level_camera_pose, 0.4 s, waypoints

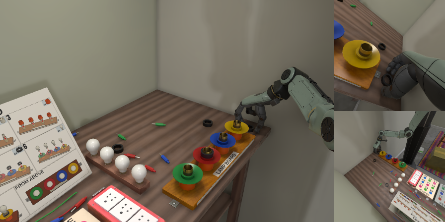R 339 575 932, 0 100 0, -70 0 71, 53, tips 19 20 148, 31 92 150, 8 92 150, -13 48 79. Base. Camera 1447, 0 48 88, 100 -1 0
R585644483500600500430500571053t500500500i500500500m500500500r500500500 B500500500

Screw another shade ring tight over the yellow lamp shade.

R585644483500600500430500571046t500504500i500496500m500496500r500501500
